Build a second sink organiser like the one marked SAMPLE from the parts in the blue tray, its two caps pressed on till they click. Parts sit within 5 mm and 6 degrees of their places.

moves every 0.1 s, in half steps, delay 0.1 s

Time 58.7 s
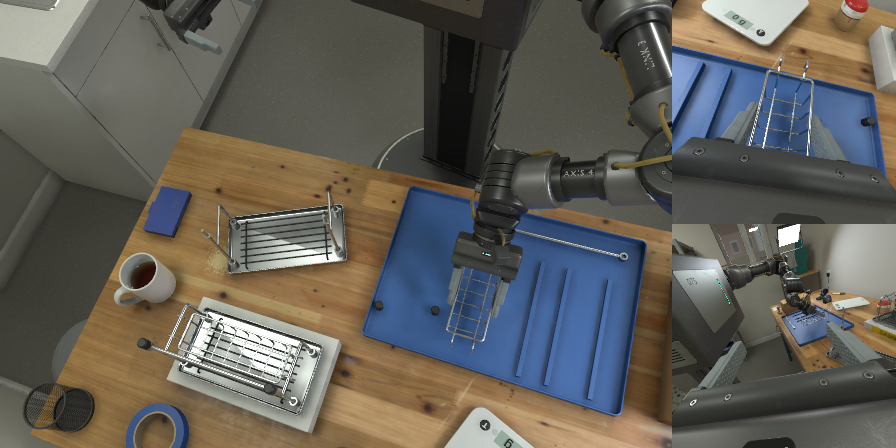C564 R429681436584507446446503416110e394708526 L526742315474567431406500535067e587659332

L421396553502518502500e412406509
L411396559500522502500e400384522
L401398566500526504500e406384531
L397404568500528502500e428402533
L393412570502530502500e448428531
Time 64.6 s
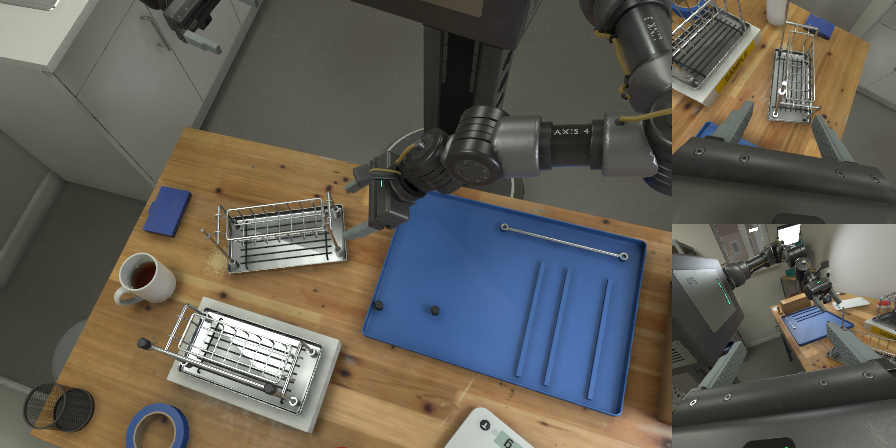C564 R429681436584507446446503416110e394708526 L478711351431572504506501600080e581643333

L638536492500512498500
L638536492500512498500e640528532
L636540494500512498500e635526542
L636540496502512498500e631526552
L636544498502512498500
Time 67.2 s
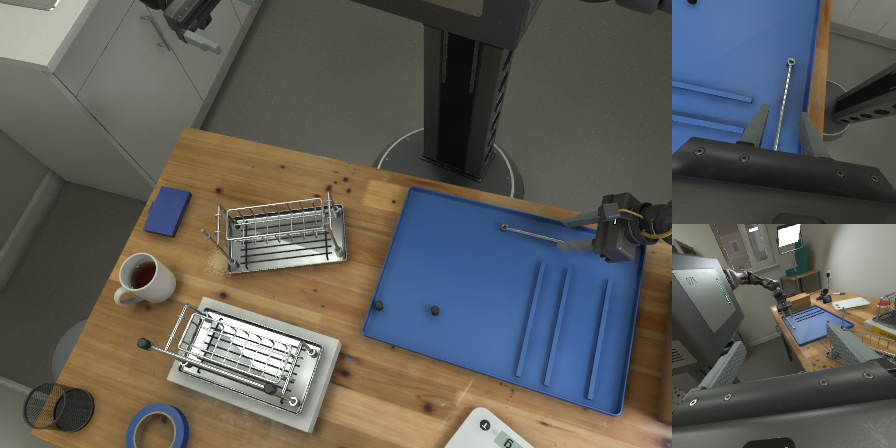C564 R429681436584507446446503416110e394708526 L572748350436573523534500594034e656662370

L490532502
L494518502
hold
hold
hold
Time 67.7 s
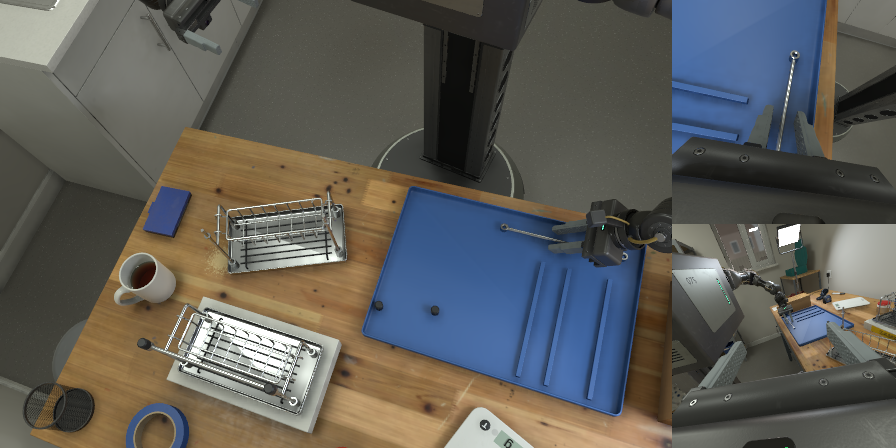C564 R429681436584507446446503416110e394708526 L569754350436573523534500594030e653664367

hold
L502502500500500500470
hold
hold
hold
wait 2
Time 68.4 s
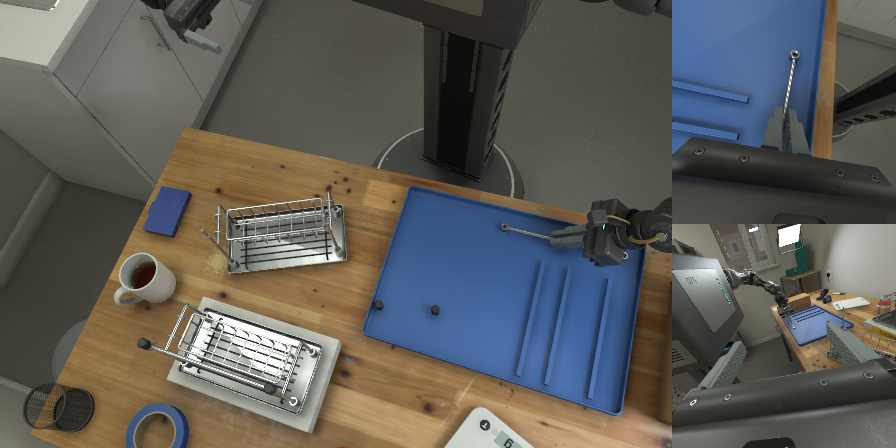C564 R429681436584507446446503416110e394708526 L570754350436573523534500594006e653664367

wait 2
L498478500
L492454500
L466432503
L438426507
L406430511500498500500
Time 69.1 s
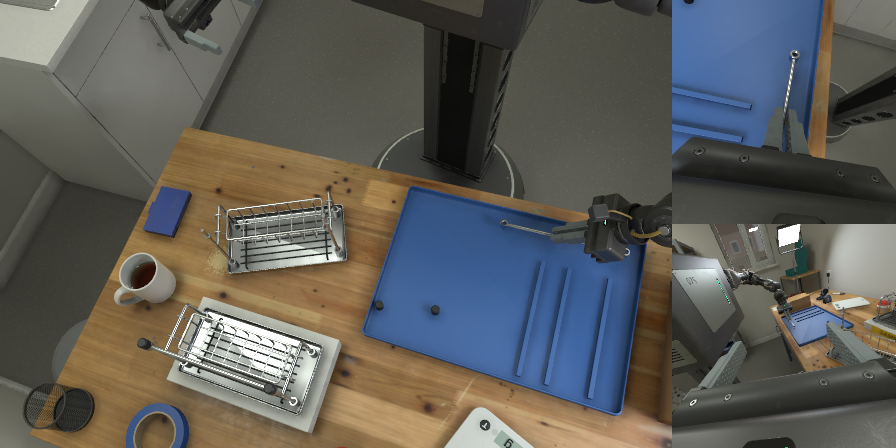C564 R429681436584507446446503416110e394708526 L568748350436573523533500594006e655663369

L386438512500496502500
L376448514502494502500e437484433
Re500496502 L372450514500492502500e423480425
L372454514500492500500
L372456516500490500500
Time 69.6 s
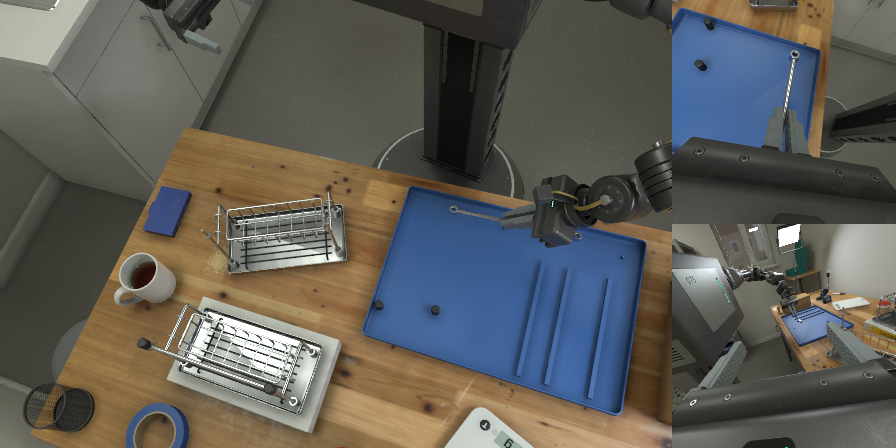C564 R429680436584507446446503416110e394707527 L541733353435573521530500595006e643659356

L372456514500490502500
L370456514500488502500e385474436
L372456514500488502500e371468444
L372456514500486500500
L372454514500484500500
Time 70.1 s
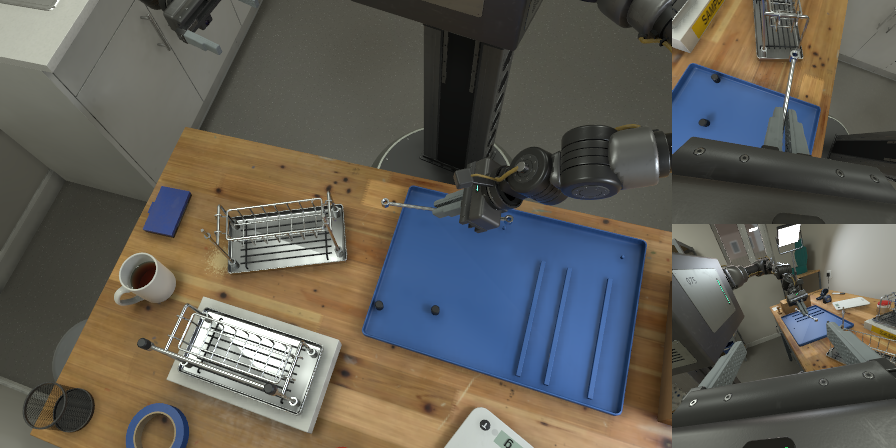C564 R429681436584507446446503416110e394708526 L510723356434573515522499598006e616654339

L372452512500484500500
L374454512498482502500
L374454512498480500500e360452494
L376452512500480500500e360448506
L386454510500480500500e372450516
